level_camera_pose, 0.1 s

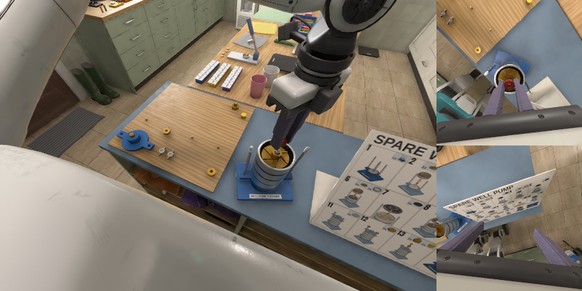R 481 158 40, 0 100 0, 62 0 -78, 128. L 147 310 238, 0 100 0, 85 0 52, 25. Base. Head 23 54. Camera 1359, 0 81 58, 100 0 0
R620539260500600500562500422128 L537578309500600500585500552025 B500500500 E500500

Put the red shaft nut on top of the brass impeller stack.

L537581308500600500585500552016
